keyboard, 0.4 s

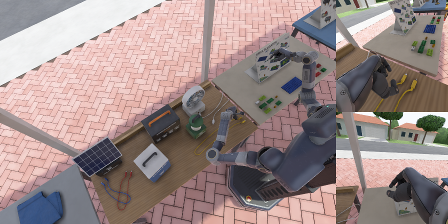R 620 1058 977, -57 81 15, -10 -25 96, 0, tips 15 35 125, 16 58 125, 6 43 74, -10 40 66, -22 39 60. L 385 1368 701, 46 89 -6, -12 0 -99, 14, tips 17 -26 106, 17 -68 107, 6 -43 75, -10 -40 66, -22 -39 60. Base. Camera 1426, -11 87 49, 99 13 0

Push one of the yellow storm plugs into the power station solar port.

L> d10 f8 e1 l1
